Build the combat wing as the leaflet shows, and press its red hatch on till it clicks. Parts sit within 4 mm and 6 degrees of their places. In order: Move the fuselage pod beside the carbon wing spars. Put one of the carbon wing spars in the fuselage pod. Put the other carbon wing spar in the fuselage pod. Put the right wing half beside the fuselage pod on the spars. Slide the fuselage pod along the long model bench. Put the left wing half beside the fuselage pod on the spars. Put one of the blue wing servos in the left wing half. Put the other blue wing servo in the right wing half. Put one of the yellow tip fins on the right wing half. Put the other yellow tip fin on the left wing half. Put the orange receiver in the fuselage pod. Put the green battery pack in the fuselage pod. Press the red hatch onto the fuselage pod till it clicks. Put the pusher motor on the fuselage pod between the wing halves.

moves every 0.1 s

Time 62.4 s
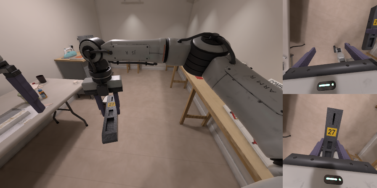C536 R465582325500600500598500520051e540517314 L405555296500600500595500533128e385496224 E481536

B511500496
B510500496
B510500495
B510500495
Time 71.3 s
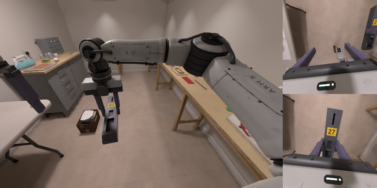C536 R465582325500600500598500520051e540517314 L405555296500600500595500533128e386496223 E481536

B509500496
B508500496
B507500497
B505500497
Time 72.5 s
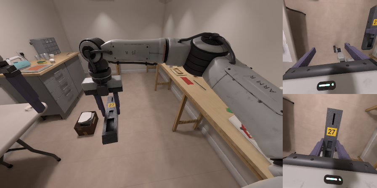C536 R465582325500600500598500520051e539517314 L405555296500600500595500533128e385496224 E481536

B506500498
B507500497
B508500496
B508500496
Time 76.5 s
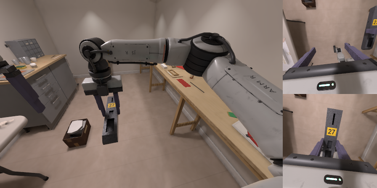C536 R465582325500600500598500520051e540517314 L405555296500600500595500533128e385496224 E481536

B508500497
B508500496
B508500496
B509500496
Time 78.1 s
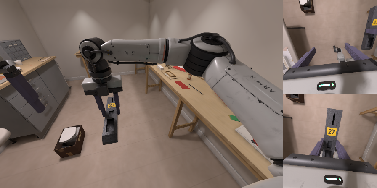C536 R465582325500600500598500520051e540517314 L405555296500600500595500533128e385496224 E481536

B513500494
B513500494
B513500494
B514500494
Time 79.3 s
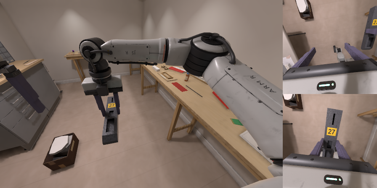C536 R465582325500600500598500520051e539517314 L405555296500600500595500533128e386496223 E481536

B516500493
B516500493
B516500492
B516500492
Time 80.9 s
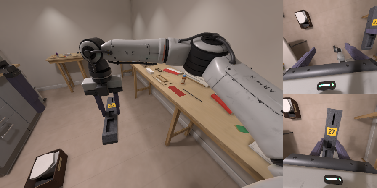C536 R465582325500600500598500520051e540517314 L405555296500600500595500533128e385496224 E481536

B517500492
B518500492
B518500491
B518500491
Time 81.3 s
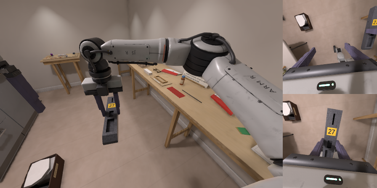C536 R465582325500600500598500520051e539517313 L405555296500600500595500533128e386496223 E481536

B517500492
B518500492
B518500492
B518500492
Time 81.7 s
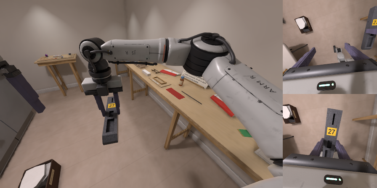C536 R465582325500600500598500520051e540517313 L405555296500600500595500533128e386496223 E481536

B518500492
B518500492
B517500492
B517500491
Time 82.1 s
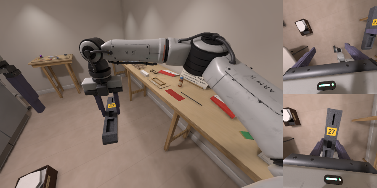C536 R465582325500600500598500520051e540517314 L405555296500600500595500533128e386496223 E481536

B518499491
B518499492
B517500492
B517500492
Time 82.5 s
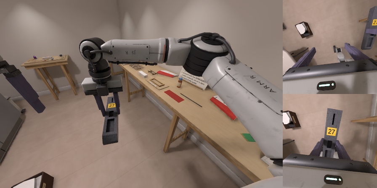C536 R465582325500600500598500520051e539517314 L405555296500600500595500533128e386496223 E481536

B517500492
B517500492
B517500492
B517500493
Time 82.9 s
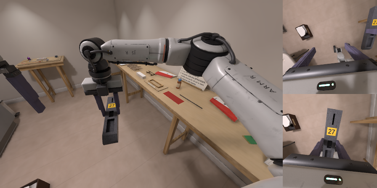C536 R465582325500600500598500520051e540517314 L405555296500600500595500533128e386496223 E481536

B517500493
B517500492
B516500492
B516500492
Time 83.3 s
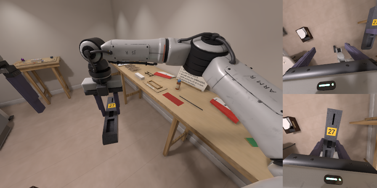C536 R465582325500600500598500520051e540517314 L405555296500600500595500533128e386496223 E481536

B516500493
B516500493
B516500493
B516500493
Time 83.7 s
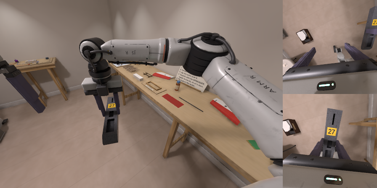C536 R465582325500600500598500520051e540517314 L405555296500600500595500533128e385496224 E481536

B515500493
B515500493
B515499493
B515499493
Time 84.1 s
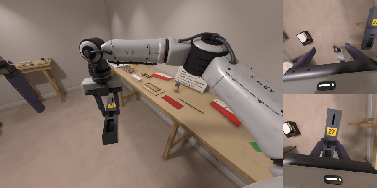C536 R465582325500600500598500520051e540517314 L405555296500600500595500533128e386496223 E481536

B514500493
B514500493
B514500494
B514500494
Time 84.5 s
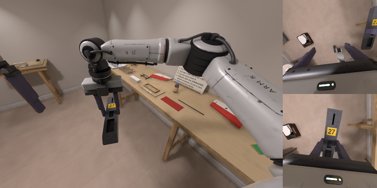C536 R465582325500600500598500520051e540517314 L405555296500600500595500533128e386496223 E481536

B513500494
B513500494
B513500494
B512500494
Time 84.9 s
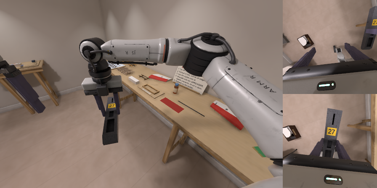C536 R465582325500600500598500520051e540517314 L405555296500600500595500533128e386496223 E481536

B512500494
B512500495
B512500495
B511500495
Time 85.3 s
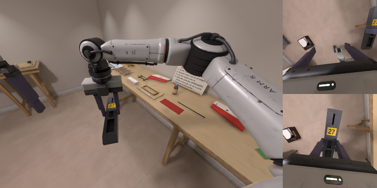C536 R465582325500600500598500520051e540517314 L405555296500600500595500533128e386496223 E481536

B511500495
B510500495
B510500495
B510500495
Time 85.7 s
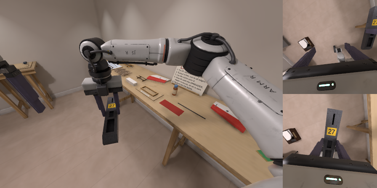C536 R465582325500600500598500520052e540517314 L405555296500600500595500533128e385496224 E481536

B510500495
B509500496
B509500496
B509500496
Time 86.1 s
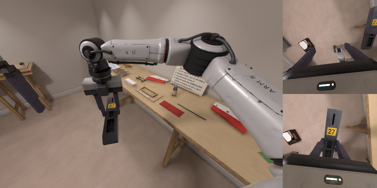C536 R465582325500600500598500520051e539517314 L405555296500600500595500533128e386496223 E481536

B508500496
B507500497
B507500497
B507500497
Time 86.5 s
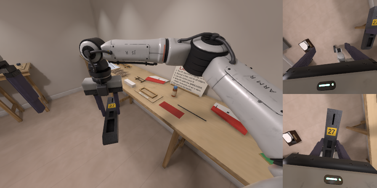C536 R465582325500600500598500520052e539517314 L405555296500600500595500533128e385496224 E481536

B507500497
B507500497
B506500497
B505500497
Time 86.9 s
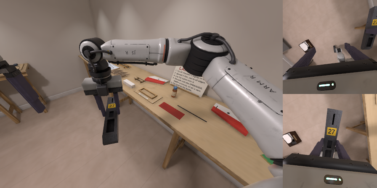C536 R465582325500600500598500520052e540517314 L405555296500600500595500533128e385496224 E481536

B505500498
B505500498
B504500498
B504500498
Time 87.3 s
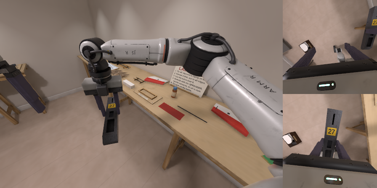C536 R465582325500600500598500520051e540517314 L405555296500600500595500533128e385496224 E481536

B503500498
B503500498
B503500499
hold
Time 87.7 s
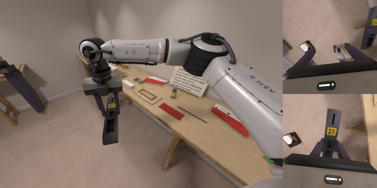C536 R465582325500600500598500520051e540517314 L405555296500600500595500533128e385496224 E481536

B502500499
hold
hold
hold
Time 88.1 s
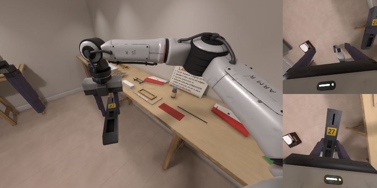C536 R465582325500600500598500520051e540517314 L405555296500600500595500533128e385496224 E481536

B501500499
B502500494
B504500486
B507500476
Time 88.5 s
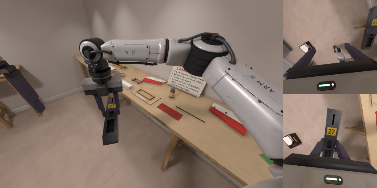C536 R465582325500600500598500520051e539517314 L405555296500600500595500533128e385496223 E481536

R501500501 L501500501 B510499467
B512499459
B514499452
R501500500 B516500445
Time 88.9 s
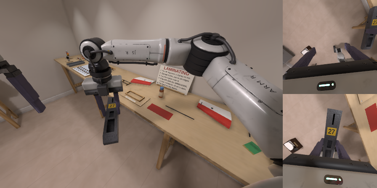C536 R465582325500600500598500520051e538517314 L405555297500600500595500533128e386496221 E481536

B518499438
L501500501 B520499432
B522499428
L501500501 B522499425
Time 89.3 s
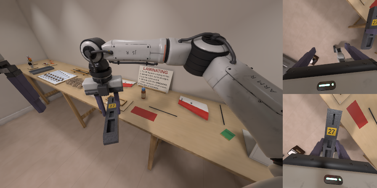C536 R465582325500600500598500520051e537517314 L405555297500600500595500533128e386495220 E481536

B523498422
B523498420
B523498419
R501500500 B523498420
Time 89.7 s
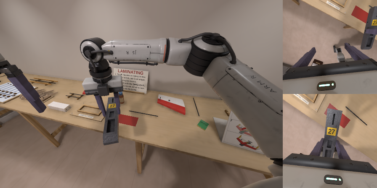C536 R465582325500600500598500520051e537517314 L405555297500600500595500533128e386495220 E481536

B523498421
B523498423
B522499427
B520499432
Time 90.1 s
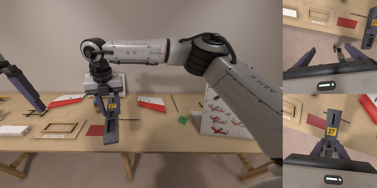C536 R466582325500600500598500520051e538517314 L405555297500600500595500533128e386495220 E481536

B518499437
B516499443
B515499450
R499500500 L499500499 B513499457
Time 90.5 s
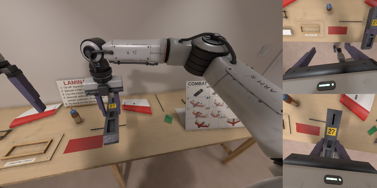C536 R465582325500600500598500520052e539517314 L405555297500600500595500533128e386495222 E481536

B510500465
R499500499 B507500474
B505500483
R499499499 L499499498 B502500492
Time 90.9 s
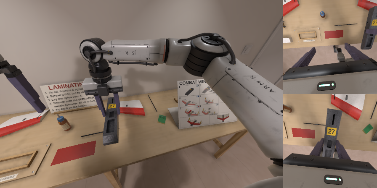C536 R465583325500600500598500520051e539517314 L405555297500600500595500533128e385496224 E481536

L499500499
hold
hold
hold
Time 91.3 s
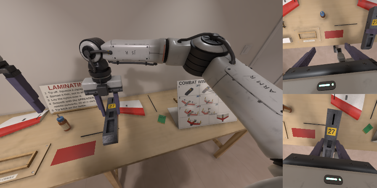C536 R465582325500600500598500520051e539517314 L405555296500600500595500533128e385496224 E481536

hold
E505504
E526518
E552536
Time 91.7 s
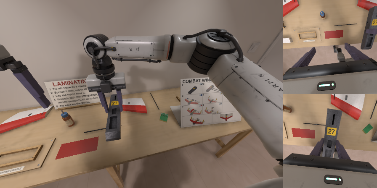C538 R470581327500600500599500514051e544516312 L409554302500600500596500527128e385495231 E484538

E571549
E568547
E546531
hold
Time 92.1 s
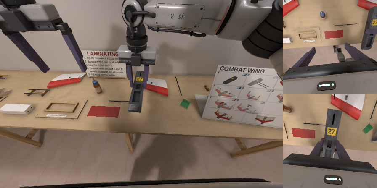C548 R497578333500600500599500488051e565512300 L431550325500600500600500501128e390491262 E499548

hold
hold
hold
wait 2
R508509499500502500500
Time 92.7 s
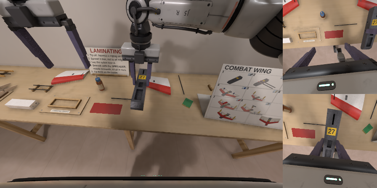C549 R499578333500600500599500487051e566512299 L432550326500600500600500500128e390491264 E500549

R516518498500504500500
R524526497500506500500
R528531497500507500500
R530534496500507500500
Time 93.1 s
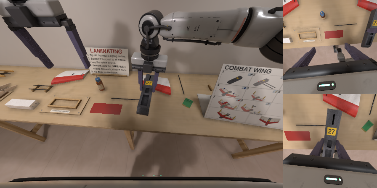C549 R508588332500600500598500478051e576516298 L432550326500600500600500500128e390491264 E500549

R530533496499507500500
R530533496499507500500
R528533497500506500500
R521532497500505500500
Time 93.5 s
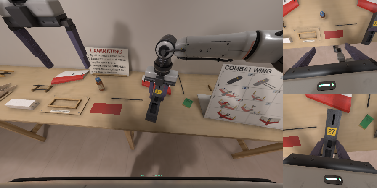C549 R521603330500600500595500469051e587523297 L432550326500600500600500500128e390491264 E500549

R514532498500504500500e509510498
R507530499e503509500
R503526500e499512502
R500520500
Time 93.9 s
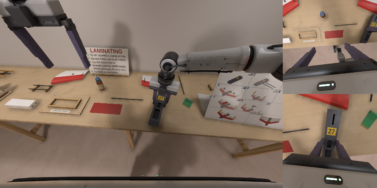C549 R525616330500600500594500465051e590528296 L432550326500600500600500500128e390491264 E500549

R500513500500500500512
R500506500
hold
hold
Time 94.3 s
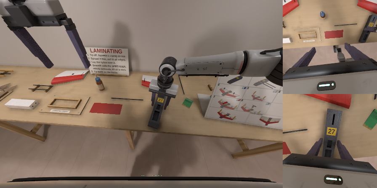C549 R525620330500600500594500465063e589530297 L432550326500600500600500500128e390491264 E500549

R500500500500500500512
hold
hold
hold
R500486500500501500460
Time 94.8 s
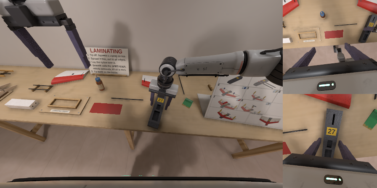C549 R525620330500600500594500465075e589530297 L432550326500600500600500500128e390491264 E500549

R502475502500504500460
R509480507500514500460
R515493512500524500500
R518500515500529500468
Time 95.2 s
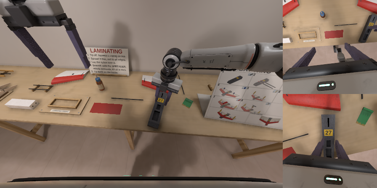C549 R529612333500600500585500447036e592527295 L432550326500600500600500500128e390491264 E500549

R519502516500530500500
R518502515500530500500
R518502515500529499500
R519501515500529499500e502498499
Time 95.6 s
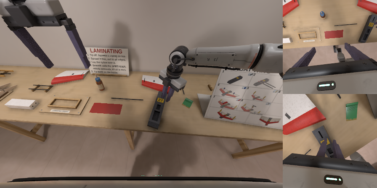C549 R537613340500600500553500415024e594527294 L432550326500600500600500500128e390491264 E500549

R519501515500530500500e503496498
R518501515500530500500e503498498
R518501515500529500500e503503499
R518501515500529500500e502501499
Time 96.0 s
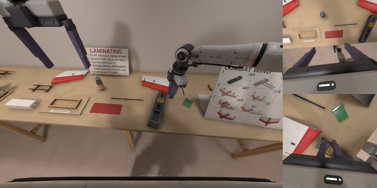C549 R545614346500600499510499400024e595527294 L432550326500600500600500500128e390491264 E500549

R518502515501530500500e501501500
R518501515501530499500
R518501515500529500500
R518501515500529500500
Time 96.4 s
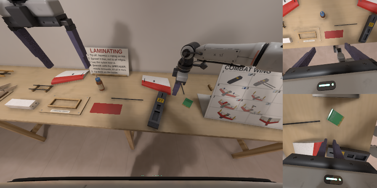C549 R553614353500600500465499406024e596528294 L432550326500600500600500500128e390491264 E500549

R518501515500529499500
R518501515500529499500
R518501515501530500500
R519502515501530500500
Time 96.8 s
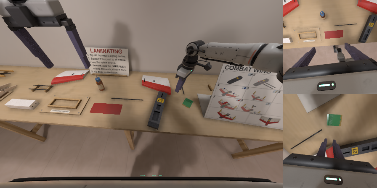C549 R561614359500600500427500431024e594530294 L432550326500600500600500500128e390491264 E500549

R519502515500530500500
R518501515500529499500
R518501516500529499500
R518501515500529500500
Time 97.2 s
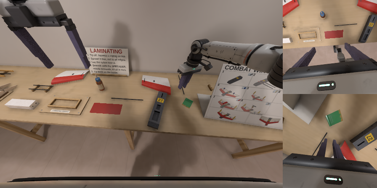C549 R569615366500600499404500470024e591532296 L432550326500600500600500500128e390491264 E500549

R518501514501528500500
R514501512501523499500
R509501509500516499500
R505500505500508500500
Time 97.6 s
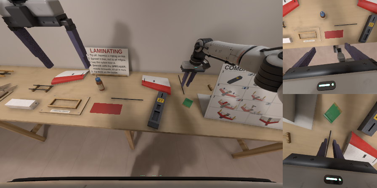C549 R575616371500600499400500505024e586535298 L432550326500600500600500500128e390491264 E500549

R502500502500503500500
hold
hold
hold
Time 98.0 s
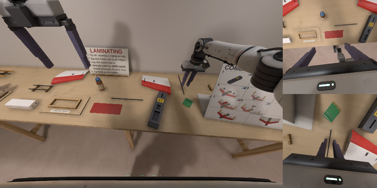C549 R576616372500600499400500508024e585536299 L432550326500600500600500500128e390491264 E500549

hold
hold
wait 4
R501510501
R501519502
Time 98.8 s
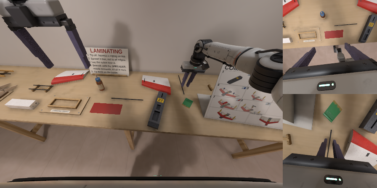C549 R576618372500600499400500508024e585537299 L432550326500600500600500500128e390491264 E500549

R500524501
R500523501501500500500
R500518501
R500512500
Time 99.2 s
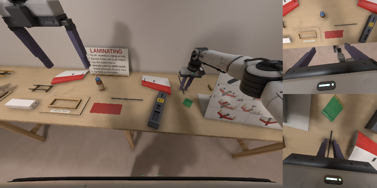C549 R576627372500600500400500508024e583542299 L432550326500600500600500500128e390491264 E500549

R500506500
hold
hold
R500503500500500500476
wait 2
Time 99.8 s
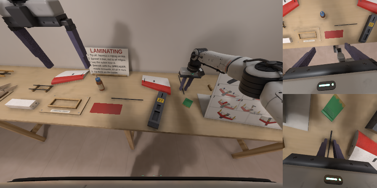C549 R576627373500600500400500508024e582543300 L432550326500600500600500500128e390491264 E500549

hold
hold
hold
hold
hold
